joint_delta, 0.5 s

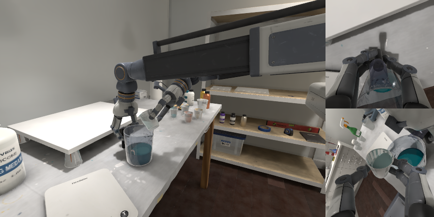R joints -8 78 101 59 -63 53, 613 94 166, 24 81 -54, 48 -58 -65, 38, tips 0 -27 146, 12 30 146, -12 27 146. L joints -7 82 249 3 -72 74, 747 76 71, 16 -6 -99, -38 -92 0, 8, tips 0 13 145, 12 -13 146, -12 -13 146. Torso joints 702. Camera 342 545 353, 44 -85 -28, -89 -46 1

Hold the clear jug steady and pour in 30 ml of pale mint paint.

R519500537526395623485t500508498i500493499m500494499 L500500500500500500492t500492497i500506498m500506498
